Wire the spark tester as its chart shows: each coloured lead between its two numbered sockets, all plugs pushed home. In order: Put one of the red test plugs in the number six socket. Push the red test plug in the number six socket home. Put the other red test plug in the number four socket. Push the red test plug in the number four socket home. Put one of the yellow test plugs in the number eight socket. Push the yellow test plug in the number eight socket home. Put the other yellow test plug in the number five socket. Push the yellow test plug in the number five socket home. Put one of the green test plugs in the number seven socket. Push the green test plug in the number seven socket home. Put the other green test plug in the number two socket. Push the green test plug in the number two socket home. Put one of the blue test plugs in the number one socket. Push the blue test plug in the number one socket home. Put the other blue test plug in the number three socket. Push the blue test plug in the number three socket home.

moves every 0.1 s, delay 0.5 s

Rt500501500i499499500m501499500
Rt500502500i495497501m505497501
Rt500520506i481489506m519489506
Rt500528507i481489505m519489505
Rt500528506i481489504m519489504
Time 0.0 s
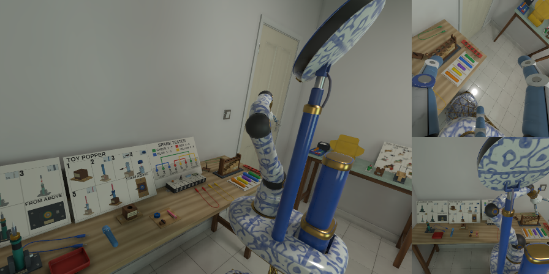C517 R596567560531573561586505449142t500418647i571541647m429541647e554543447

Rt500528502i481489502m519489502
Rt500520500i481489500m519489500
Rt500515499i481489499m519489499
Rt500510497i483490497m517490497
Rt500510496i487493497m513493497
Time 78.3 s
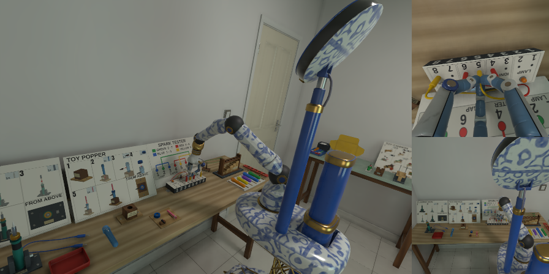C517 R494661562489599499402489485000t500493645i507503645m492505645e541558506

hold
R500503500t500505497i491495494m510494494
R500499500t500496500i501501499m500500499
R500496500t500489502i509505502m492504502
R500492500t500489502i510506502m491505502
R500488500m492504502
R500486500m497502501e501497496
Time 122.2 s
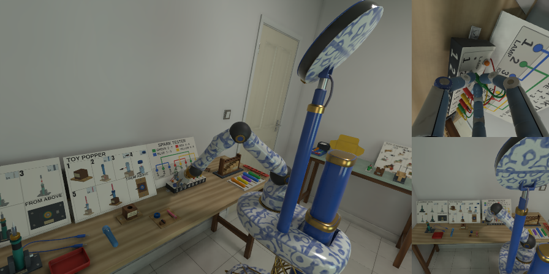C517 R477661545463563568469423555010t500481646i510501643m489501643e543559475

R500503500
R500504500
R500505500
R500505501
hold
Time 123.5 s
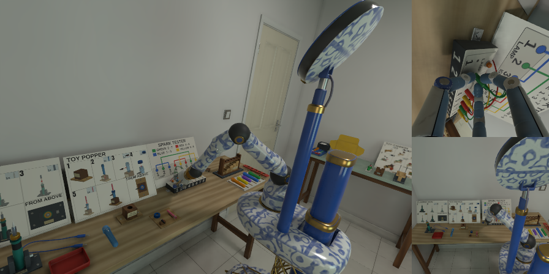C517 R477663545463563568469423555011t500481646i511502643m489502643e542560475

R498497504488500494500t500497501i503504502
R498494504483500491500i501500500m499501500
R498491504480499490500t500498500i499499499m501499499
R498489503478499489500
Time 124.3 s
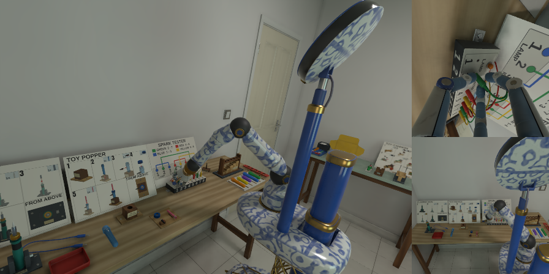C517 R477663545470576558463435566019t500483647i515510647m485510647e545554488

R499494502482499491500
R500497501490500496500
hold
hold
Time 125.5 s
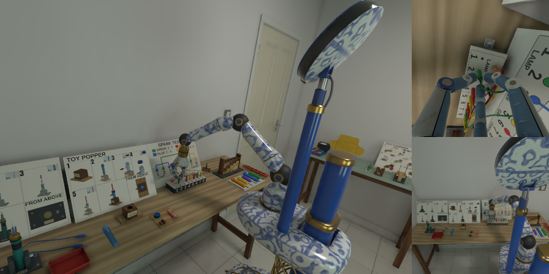C517 R477658545494599509450490586013t500486647i513508647m487508647e552558526

R500502500t500511494i487492491m514492491
R500504500t500514492i483490488m517490488
R500505500t500513493i483491489
R501506500i484491489m516491489
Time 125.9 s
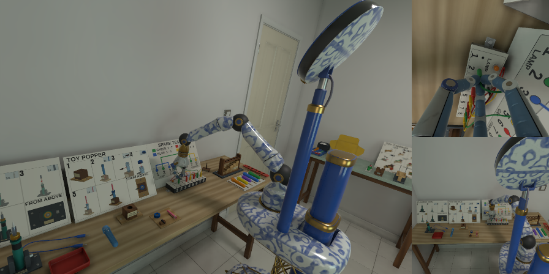C517 R477658546495600509450490586001t500492645i508504645m493504645e552558527

R501508500
R500510501
R500511501
R500512500
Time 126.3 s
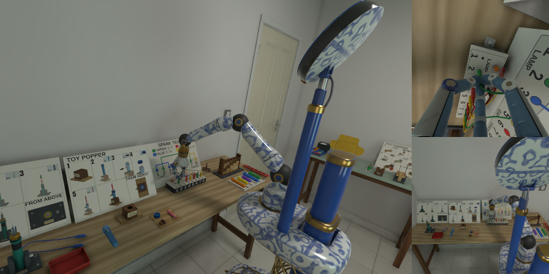C517 R477658546495599509450490586000t500492645i507504644m493504644e551558527

R501510500i483490489m517490489
hold
Rt500513493i483490488m518490488
R500510500
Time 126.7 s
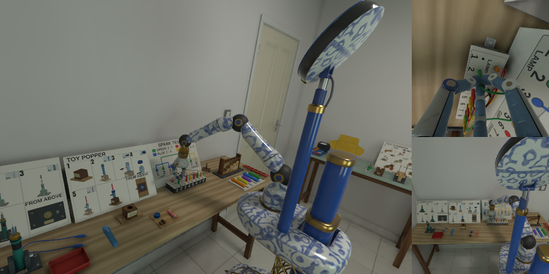C517 R477660546495599509450490586000t500493645i507504644m493504644e551559527

Ri482489488m518489488
hold
R500507501t500511494i484490490m516490490
R501503501t500502498i494496496m506496496
R501500500t500492501i505502501m495503501
R500497500t500489502i509505502m490505502
R500493500t500488503i510506503m489506503
R500488500t500494502i507504502m493504502
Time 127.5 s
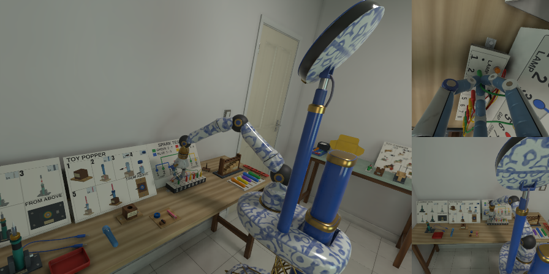C517 R477660546495599509450490586000t500493644i507505644m493504644e551559527

R501484500i502501501m498501501
R500479500
R500469501
R500457501
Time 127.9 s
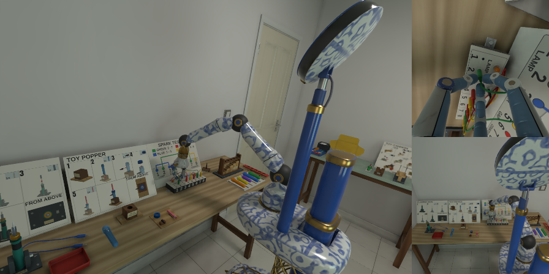C517 R477659546495600509450490586018t500483646i515508646m486508646e551559526

R500449500
R500447500
R500454500e509491498
R500463500
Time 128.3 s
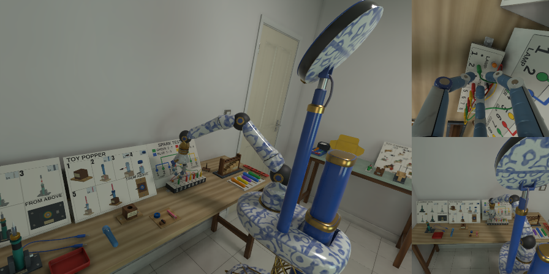C517 R477652546495599509450490586023t500480647i517510647m483509647e553556526

R500477501
R500490500
hold
hold
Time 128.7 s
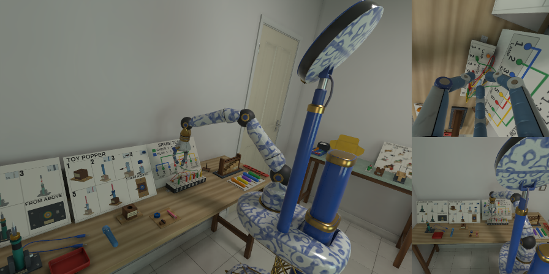C517 R477631546495599509450490586022t500480647i517509647m483509647e558550523

hold
hold
B500501500
B500504500
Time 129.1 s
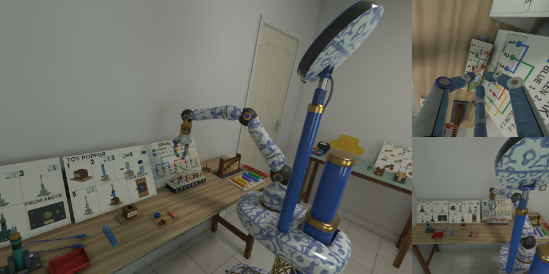C517 R477623546495600509450490586022t500480647i517509647m483509647e559549523

B500507500
B500511500
B500515500
B500519500
B500522500
B500526499
B500530499
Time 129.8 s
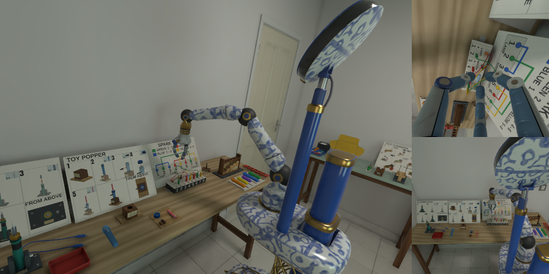C517 R476623545495600509450490586022t500480647i517509647m483509647e558549522

B500533500
B500536500
B500539500
B500542499
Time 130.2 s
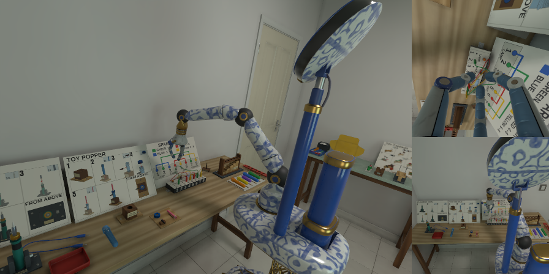C517 R470623539495600509450490586022t500480647i517509647m483509647e551549514

B500545499
B500547500
B500549500
B501551499
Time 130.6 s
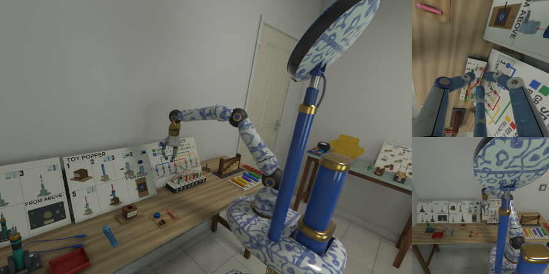C517 R460623529495600509450490586022t500480647i517509647m483509647e540549504

B501553499
B500555500
B500557500
B500558499
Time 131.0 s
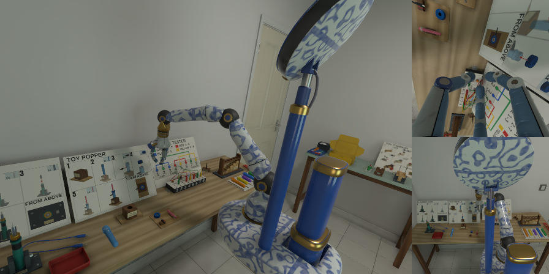C517 R449623518495600509450490586022t500480647i517509647m483509647e530549494

B500558499
B500558499
B500558500
B500559500
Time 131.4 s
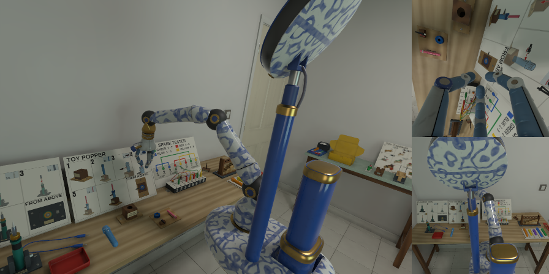C517 R431623500495600509450490586022t500480647i517509647m483509647e510549475

B500559499
B500558499
B500557500
B500556500
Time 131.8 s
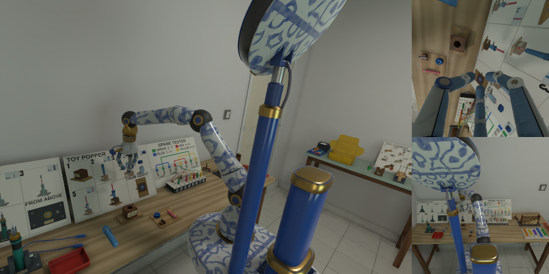C517 R413623484495600509450490586022t500480647i517509647m483509647e493549458

B500555499
B501553499
B501552500
B500550500
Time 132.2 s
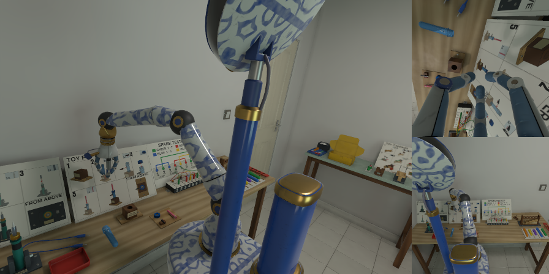C517 R398623469495600509450490586022t500480647i517509647m483509647e480549445

B500548499
B500545499
B500543500
B500539500
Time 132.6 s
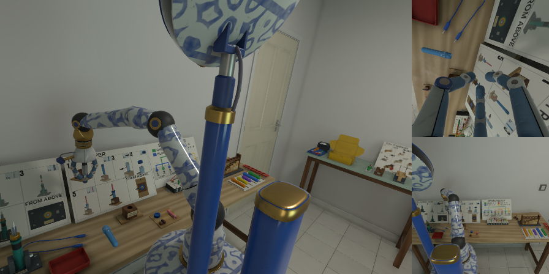C517 R382623453495600509450490586022t500480647i517509647m483509647e463549429

B500536499
B500533499
B500530500
B500527500
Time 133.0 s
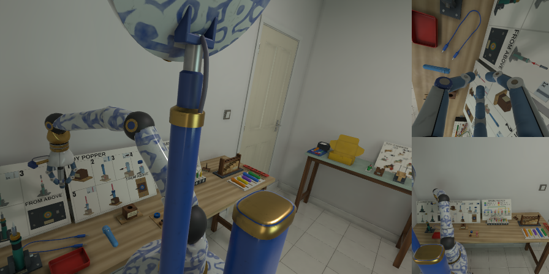C517 R367623440495600509451490586022t500480647i517509647m483509647e448549416

B500523500
B500519500
B500515500
B500512500
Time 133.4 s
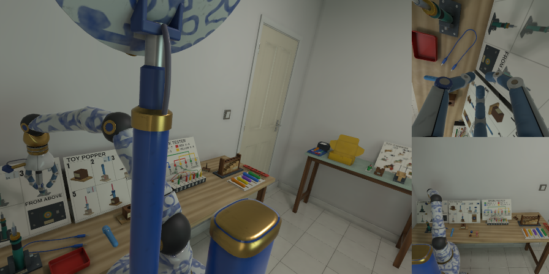C517 R356623429495600509451490586022t500480647i517509647m483509647e437549405

B500508500
hold
hold
hold
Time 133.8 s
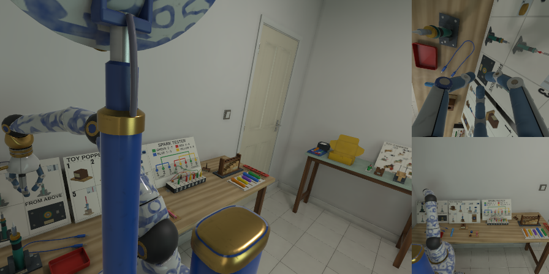C517 R348623422495600509451490586022t500480647i517509647m483509647e429549397

hold
R504503501501495496500
R508507502501489492500
R512513503501483488500
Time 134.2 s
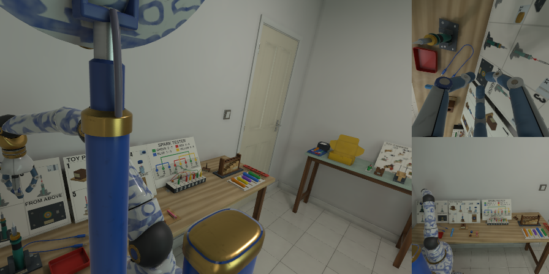C517 R346623420495600509451490586022t500480647i517509647m483509647e428549396

R516515504501479484500
R518514505501476482500
R518512504500476481500
R519508504498476481500
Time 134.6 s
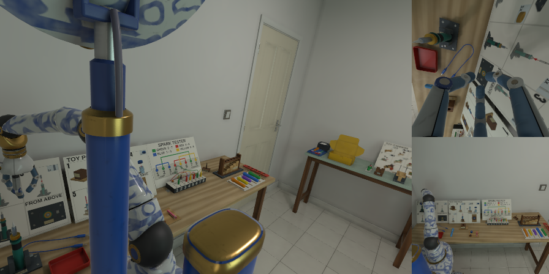C517 R347623420497600509448491585022t500480647i517509647m483509647e427549396

R519506504496476480500
R519505505495477480500
R518506504494478480500
R518511504493478480500
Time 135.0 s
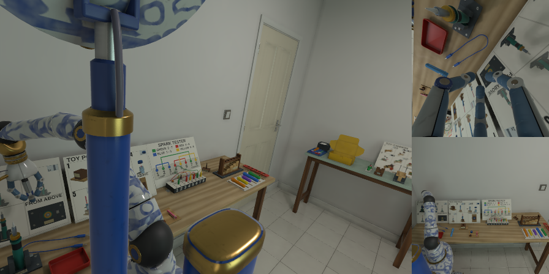C517 R355629422517598513423505563022t500480647i517509647m484509647e422555397

R518519504491479479500
R518531505490480479500
R519541505489481480500
R520549504489483481500
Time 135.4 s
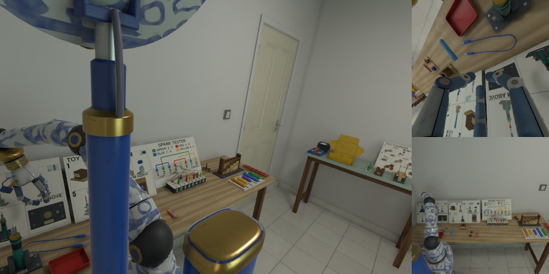C517 R363632424539591517411532533022t500480647i517509647m484509647e417561398

R521551504490485483500e488534511
R517544504493491489500
R513532504497496496500
R508516502
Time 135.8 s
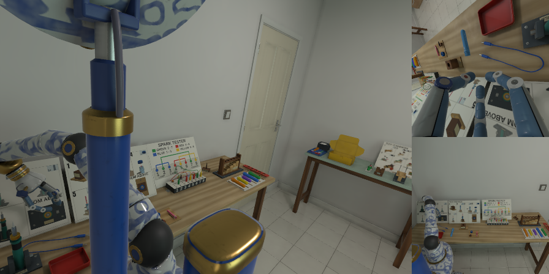C517 R370639426556580519418556505022t500480647i517509647m484509647e412568400

R503506501
hold
hold
R504503501
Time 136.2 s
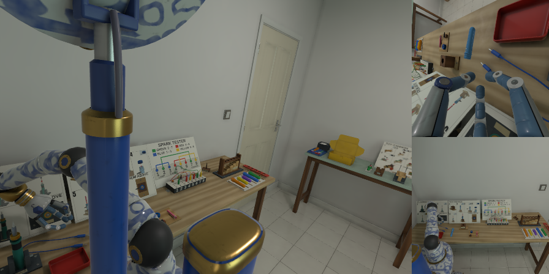C517 R379660428570568521435573480022t500480647i517509647m484509647e408582404

R508509503
R513516505500499500500
R516520506
R514520505
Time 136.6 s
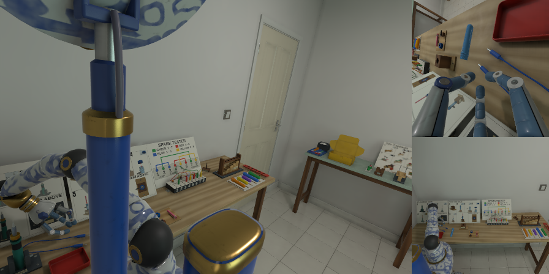C517 R381663428570568522435573479022t500480647i517509647m484509647e408582405

R509518503
R505515501
R503511501
R502506501m500501500
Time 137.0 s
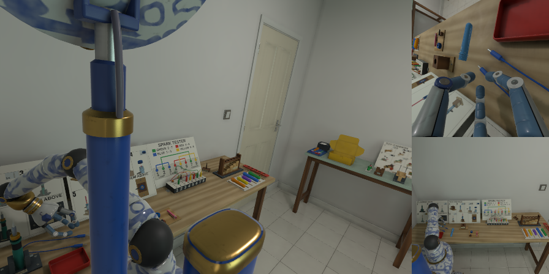C517 R384668430570568523435573479022t500480647i517509647m484509647e409582407

Ri500503501
Ri501505501m499505501
R501503500i501506501m499506501
Ri491499500m510498499
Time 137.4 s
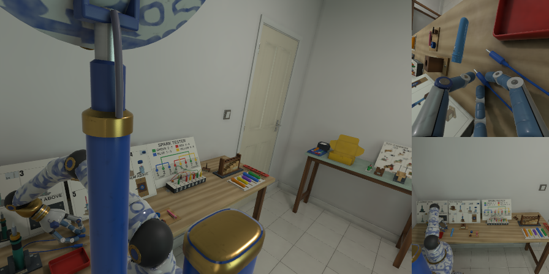C517 R388674431570568523435573479022t500480647i517509647m484509647e409583408

Ri484494492m516494492
Ri485495492m514495492
Ri490500494m510499494
hold
Ri491502496m510501496
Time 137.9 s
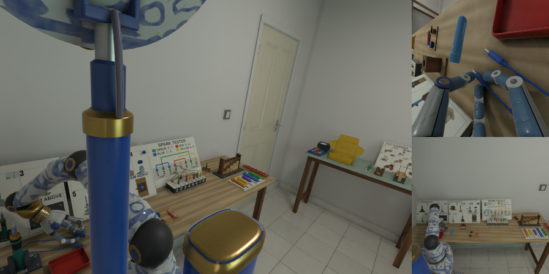C517 R388675431569568523435573479018t500480647i515505645m486505645e409584408

hold
hold
hold
hold
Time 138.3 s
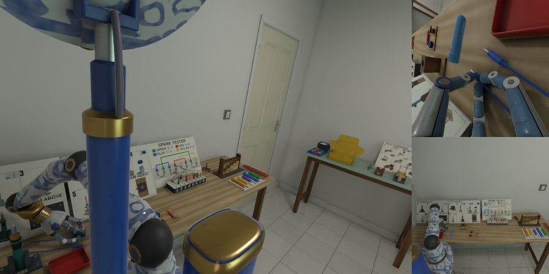C517 R388676431570568523435573479012t500480647i512502643m489502643e409584408

R500497500
R500493500
R500490500
R500490500
R500493500
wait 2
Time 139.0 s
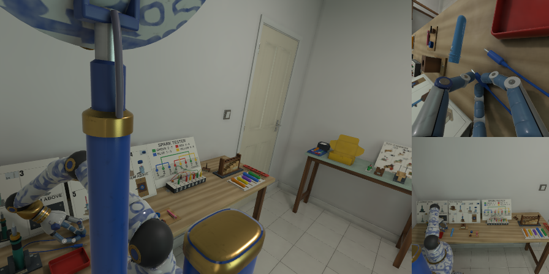C517 R388676431570568523435573479012t500480647i512503644m490503643e409584408

hold
Ri484494490m516494490
Ri484495490
hold
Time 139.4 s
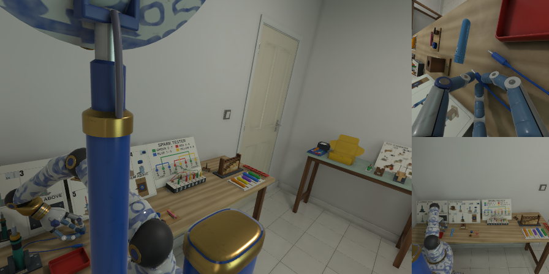C517 R388672431569568523435573479012t500480647i512504644m490503643e410581408

Ri485498492m515498492
Ri485499493
hold
hold
hold
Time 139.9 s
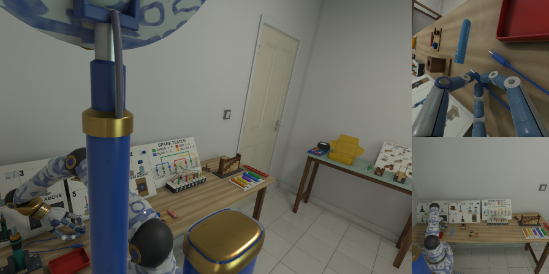C517 R388672431570568523435573479011t500480647i512501642m490501642e410581408

hold
R498487500500500501500
R496472499500500502500
R496454499497503509500
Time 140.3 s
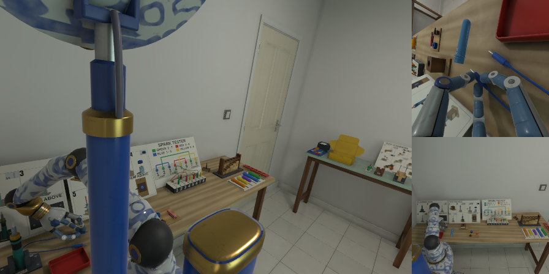C517 R388672431570568523435573479011t500480647i512501642m490501642e410582408

R497442499495506517500e537448506
R498436500494509524500
R497436500493511527500
R497436500494512529500
R497437500495513529500
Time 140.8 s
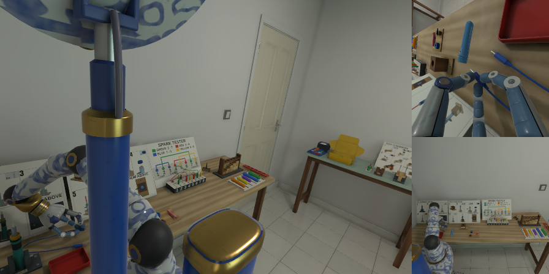C517 R387667431568569523434572479011t500480647i512501642m490501642e411578407

R498440499497516527500
R498444500499519524500
R498448500501523522500
R499450499502525520500
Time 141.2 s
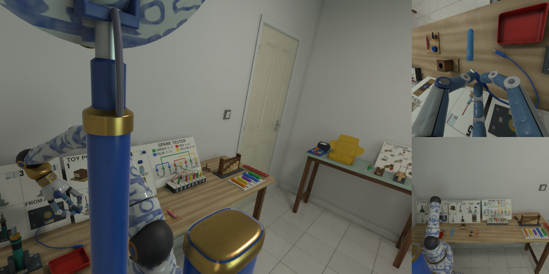C517 R385643430546588510413547482011t500480647i512501642m490501642e430555408

R501452499503526518500
R501453499505526517500
R502453499507526517500
R502453498509526516500
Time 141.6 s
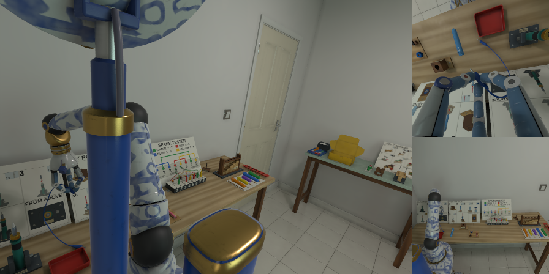C517 R383619430510600501400510502011t500480647i512501642m490501642e451538399

R504454496510526515500
R504455493512525514500
R506460491512526512500
R507466490512527510500
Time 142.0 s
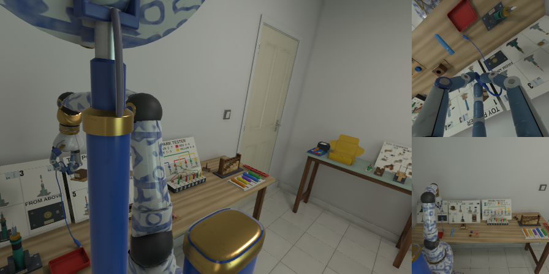C517 R382596429481598510412479542011t500480647i512501642m490501642e465528379

R508478489511528507500e503503472
R509489488509530504500e497503480
R510496486508531502500
R512499485507531502500
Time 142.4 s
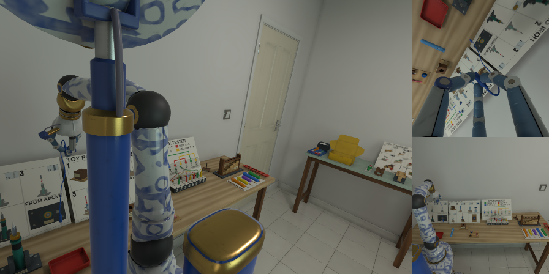C517 R384577428469589534439454565011t500480647i512501642m490501642e472526361

R513501484507531501500
R513502484507531499500
R512501486506531499500e486499569
R512499489506530499500e478505585
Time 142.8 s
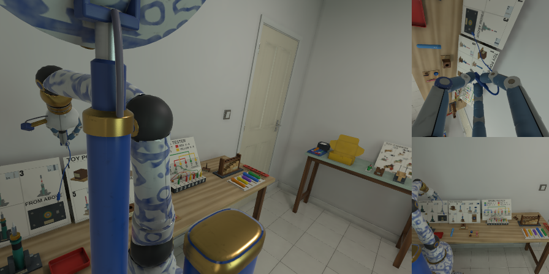C517 R388568424481579558474439575011t500480647i512501642m490501642e472527352

R509501491506525498500e472510563
R507503491505519497500e474509531
R505502493502512498500e484505511
R503501498
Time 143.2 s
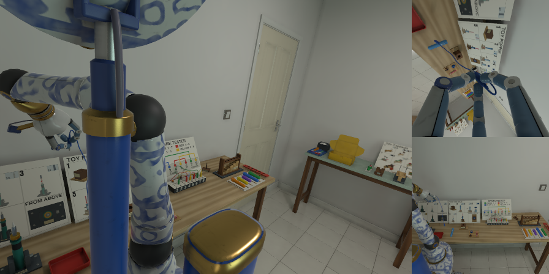C517 R393568418505573568503432573011t500480647i512501642m490501642e468527356

R501500500500501499500
R500500500
hold
hold
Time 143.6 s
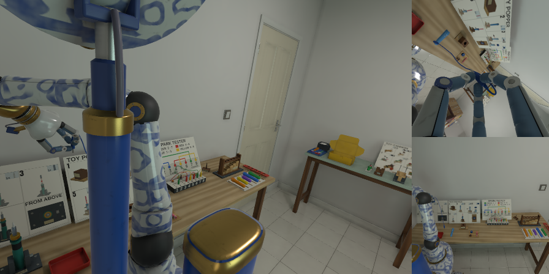C517 R398568413531567568528426561011t500480647i512501642m490501642e459529380

hold
hold
B500498500
B500490500
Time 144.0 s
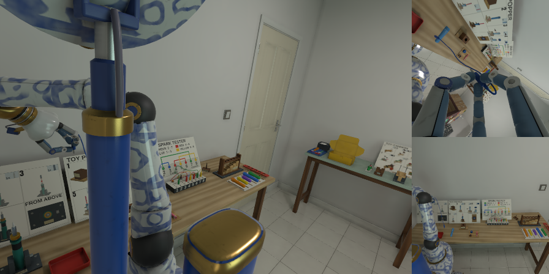C517 R398568413533566567529425560011t500480647i512501642m490501642e458529380

B499479500
B499468500
B499459500
B499451500
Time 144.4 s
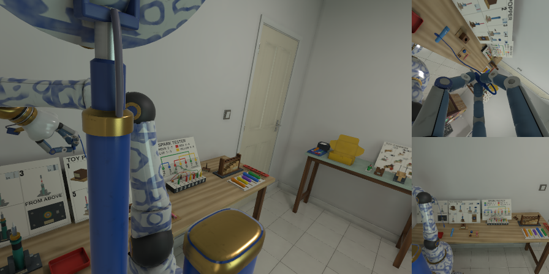C517 R398568413533566567529425560011t500480647i512501642m490501642e458529380

B498446500
B498443501
B499444501
B499447500
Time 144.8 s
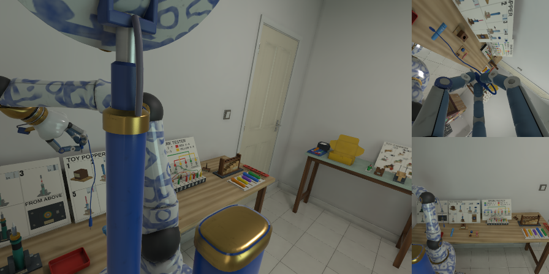C517 R405568420533566567529425560011t500480647i512501642m490501642e467529389

B499452500
B499459500
B499469500
B499480500
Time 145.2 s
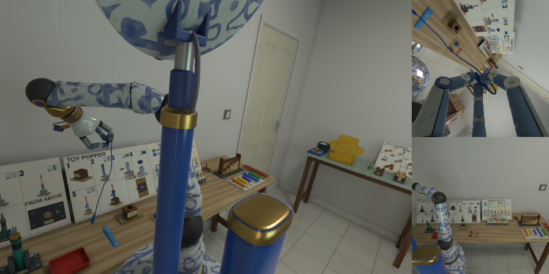C517 R420568433533566567529425560011t500480647i512501642m490501642e480529400

B500491500
hold
hold
hold
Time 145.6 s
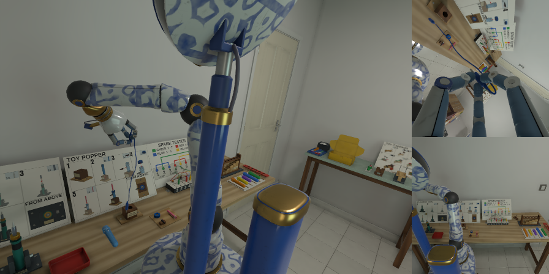C517 R435568447533567567529425560011t500480647i512501642m490501642e495529414

hold
hold
hold
hold
